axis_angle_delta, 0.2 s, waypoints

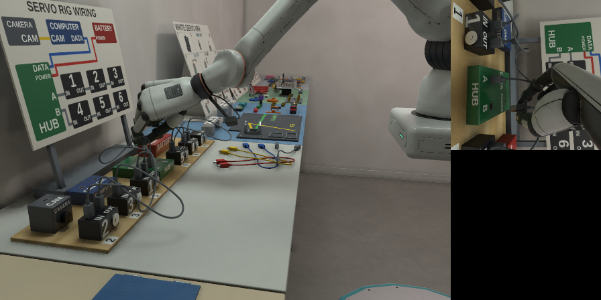R 829 238 91, 56 -42 -71, 70 70 14, 0, tips 26 62 174, 32 92 179, 8 53 98, -14 52 85, -30 52 79. Base. Camera 407 1161 344, 22 -94 -28, -97 -23 1

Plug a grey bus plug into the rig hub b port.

position: -0.2 0.2 0.0; rotation: 0.28 -0.10 0.95 5.8; thumb: 0.4 1.6 -0.6; index: -0.2 -1.5 -0.4; ring: 0.0 -0.1 0.1; little: 0.1 0.0 0.0
base: 0.0 0.0 0.0
